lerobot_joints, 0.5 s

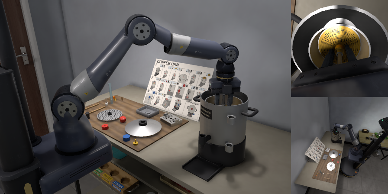R joints 36 54 51 0 76 -82, 543 -347 1001, 0 0 -100, 72 -70 0, 37. Torso joints 541. Base. Camera -342 -832 1460, 64 67 -38, 71 -70 -6
{"j1.pos": 35.8, "j2.pos": 53.6, "j3.pos": 50.6, "j4.pos": 0.2, "j5.pos": 76.0, "j6.pos": -81.5, "grip.pos": 33, "t1.pos": 541.1, "forward.pos": 0.0, "left.pos": 0.0, "turn_left.pos": 0.0}

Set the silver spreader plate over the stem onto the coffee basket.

{"j1.pos": 35.8, "j2.pos": 52.2, "j3.pos": 48.7, "j4.pos": 0.2, "j5.pos": 79.2, "j6.pos": -81.5, "grip.pos": 40, "t1.pos": 541.2, "forward.pos": 0.1, "left.pos": 0.0, "turn_left.pos": 0.0}
